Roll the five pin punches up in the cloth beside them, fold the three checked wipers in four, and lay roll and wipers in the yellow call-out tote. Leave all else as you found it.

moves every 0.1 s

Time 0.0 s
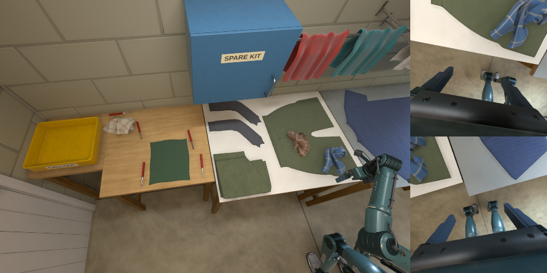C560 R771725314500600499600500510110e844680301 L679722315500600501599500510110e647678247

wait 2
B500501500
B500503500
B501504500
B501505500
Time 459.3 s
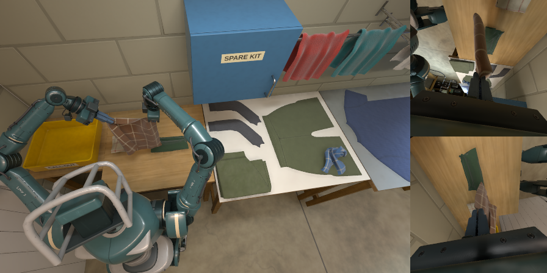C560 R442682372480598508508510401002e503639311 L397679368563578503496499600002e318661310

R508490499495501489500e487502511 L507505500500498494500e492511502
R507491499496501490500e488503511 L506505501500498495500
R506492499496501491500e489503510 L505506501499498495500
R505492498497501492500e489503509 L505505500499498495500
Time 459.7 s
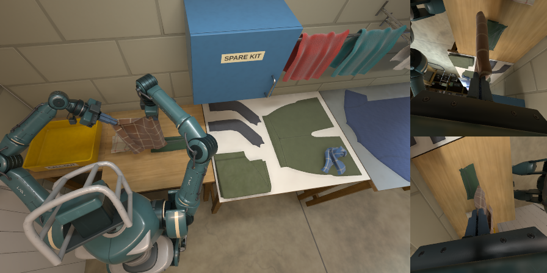C560 R445679372493600503508503400002e498641316 L399681368568573505494500600002e316665311

R504494499497501493500e490502507 L504504500500498496500
R502496499498500496500e493501504 L502502500
R501499500 L501501500
hold
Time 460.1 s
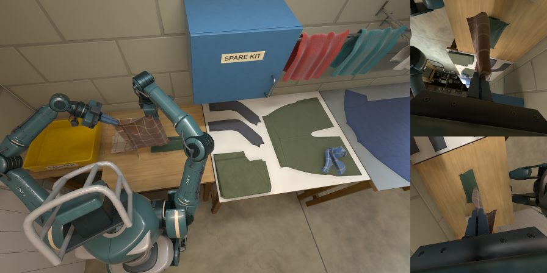C560 R446677371500600500508500400002e495641318 L401682368571571506492500600002e314666310

hold
hold
hold
hold
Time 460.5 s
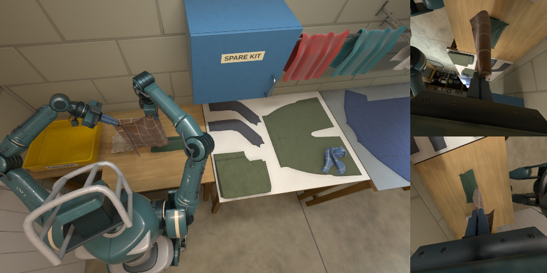C560 R446677371500600500508500400002e495641318 L401682368570571506492500600002e314666310

hold
hold
hold
L500500500500500500511
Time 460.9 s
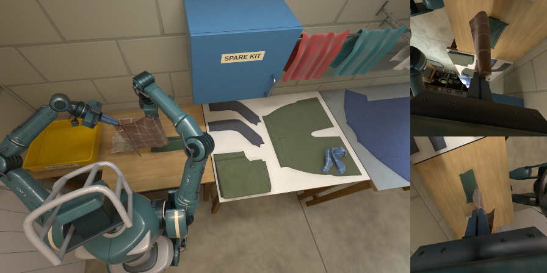C560 R446677371500600500508500400002e495641318 L401682368570571506492500600002e314666310

hold
hold
L499500500
L499500500500500500513
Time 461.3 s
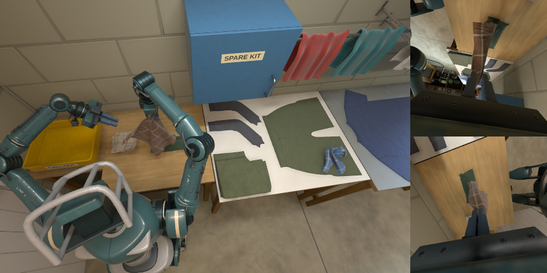C560 R446677371500600500508500400002e495641318 L400682368570571506492500600018e314666310

hold
hold
hold
L500500500500500500514
